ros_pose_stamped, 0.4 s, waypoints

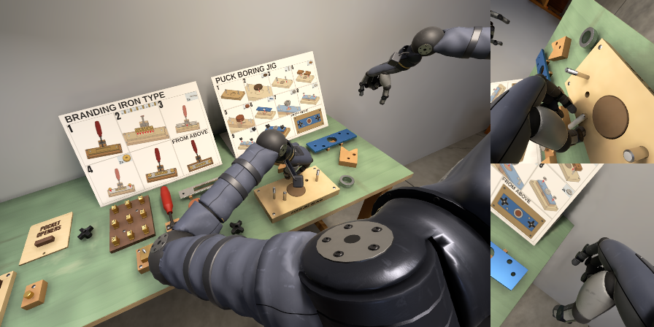R 537 -400 1032, 0 0 -100, 100 5 0, 47, tips 15 5 124, 15 89 126, 6 44 74, -10 40 66, -22 39 60. L 460 -7 924, 31 -2 -95, 6 100 -1, 13, tips 15 -27 124, 15 -65 125, 6 -43 74, -10 -40 66, -21 -39 60. Base. Camera 45 340 1454, 68 -30 -67, -48 -88 -9
right_pose: {position: {x: 0.5367, y: -0.4003, z: 1.0324}, orientation: {x: -0.691, y: -0.723, z: 0.001, w: 0.001}}
right_gripper: {position: 0.0466}
right_thumb: {thumb_x: 0.0152, thumb_y: 0.0046, thumb_z: 0.1244}
right_index: {index_x: 0.0151, index_y: 0.0887, index_z: 0.1255}
right_middle: {middle_x: 0.0058, middle_y: 0.0438, middle_z: 0.0737}
right_ring: {ring_x: -0.0099, ring_y: 0.0402, ring_z: 0.0656}
right_little: {little_x: -0.0216, little_y: 0.0389, little_z: 0.0597}
left_pose: {position: {x: 0.4600, y: -0.0073, z: 0.9237}, orientation: {x: 0.027, y: 0.987, z: -0.008, w: 0.159}}
left_gripper: {position: 0.0126}
left_thumb: {thumb_x: 0.0153, thumb_y: -0.0267, thumb_z: 0.1242}
left_index: {index_x: 0.0150, index_y: -0.0653, index_z: 0.1251}
left_middle: {middle_x: 0.0063, middle_y: -0.0435, middle_z: 0.0741}
left_ring: {ring_x: -0.0102, ring_y: -0.0403, ring_z: 0.0659}
left_little: {little_x: -0.0215, little_y: -0.0389, little_z: 0.0597}
base: {forward: 0.0000, left: 0.0000, turn_left: 0.000}

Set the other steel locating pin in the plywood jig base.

right_pose: {position: {x: 0.5366, y: -0.4003, z: 1.0324}, orientation: {x: -0.691, y: -0.723, z: 0.001, w: 0.001}}
right_gripper: {position: 0.0464}
right_thumb: {thumb_x: 0.0144, thumb_y: 0.0045, thumb_z: 0.1247}
right_index: {index_x: 0.0152, index_y: 0.0891, index_z: 0.1257}
right_middle: {middle_x: 0.0058, middle_y: 0.0438, middle_z: 0.0738}
right_ring: {ring_x: -0.0100, ring_y: 0.0402, ring_z: 0.0655}
right_little: {little_x: -0.0218, little_y: 0.0389, little_z: 0.0594}
left_pose: {position: {x: 0.4728, y: -0.0087, z: 0.9250}, orientation: {x: 0.036, y: 0.998, z: 0.004, w: -0.059}}
left_gripper: {position: 0.0103}
left_thumb: {thumb_x: 0.0148, thumb_y: -0.0290, thumb_z: 0.1243}
left_index: {index_x: 0.0145, index_y: -0.0650, index_z: 0.1249}
left_middle: {middle_x: 0.0062, middle_y: -0.0436, middle_z: 0.0743}
left_ring: {ring_x: -0.0103, ring_y: -0.0410, ring_z: 0.0657}
left_little: {little_x: -0.0207, little_y: -0.0391, little_z: 0.0593}
base: {forward: 0.0001, left: 0.0000, turn_left: 0.000}
